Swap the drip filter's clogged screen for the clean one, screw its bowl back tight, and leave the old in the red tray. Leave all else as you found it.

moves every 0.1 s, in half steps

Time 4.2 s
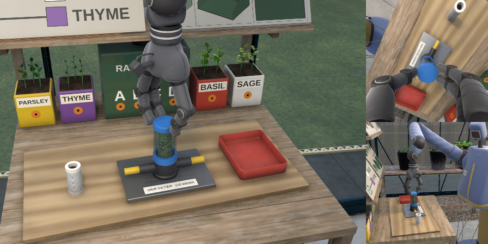C532 R492618443500600500433500575043t500467677i515532678m485533678e598504454

Rt500508498i500496499m500494499
Rt500508498i500495499m500493499
hold
Rt500510497i500494499m500492498
R500504498500498500500
R500504498500484500500t500511497i500493499m500491498
R500504500500466500500
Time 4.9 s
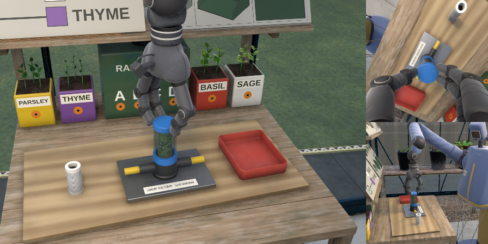C532 R492619443500600500430500572041t500468676i515531677m485532677e598504454

R500502500500436500500t500513497i500492498m500490498e497486490
R500502500502412500500
R498502500502400500500t500515496i500491498m500489498e495474482
R498500502500396500500
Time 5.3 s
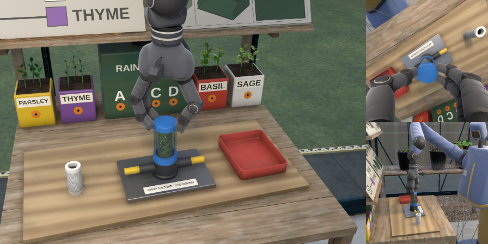C532 R492619443500600500405500532041t500468676i515531677m485532677e598499451

R498500502500396500500t500516496i500490498m500488498e496474478
R498500502500398500500t500517496
R496500502502398502500t500518495i500489498m500487497e494472475
R496500502502398502500
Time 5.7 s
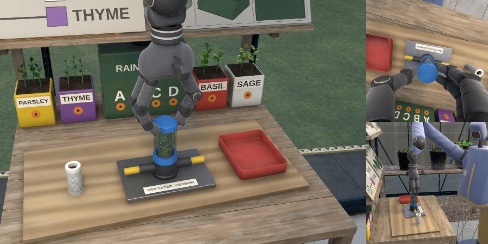C532 R493619444500600500413500451041t500467676i515530677m485531678e597493446

R496500500502398500500t500520494i500489497m500486497e492474475
R496500500500398500500e490474473
R494500500500398500500t500521493i500487496m500485496
R494500500500398502500e488474471
